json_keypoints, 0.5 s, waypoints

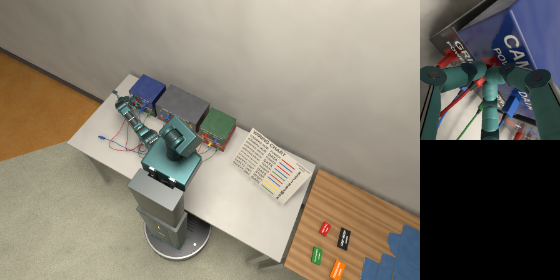R 427 572 932, 78 0 -62, 31 -87 39, 5, tips 0 -14 151, 3 2 146, -13 8 151. Base. Camera -345 -269 2449, 44 16 -88, 47 -88 8
{"arm": {"points": [333.1, 571.6, 1006.2, 423.3, 582.5, 926.8, 430.9, 561.2, 936.4], "thumb": [0.0, -13.6, 150.8], "index": [2.6, 1.5, 145.8], "middle": [-13.1, 7.6, 151.0]}, "base": [0.0, 0.0, 0.000]}

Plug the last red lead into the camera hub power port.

{"arm": {"points": [310.1, 571.2, 985.1, 411.5, 583.4, 920.5, 418.5, 558.4, 933.2], "thumb": [0.0, -16.5, 150.9], "index": [4.3, 2.3, 146.4], "middle": [-14.0, 8.3, 151.2]}, "base": [-0.1, 0.0, 0.000]}
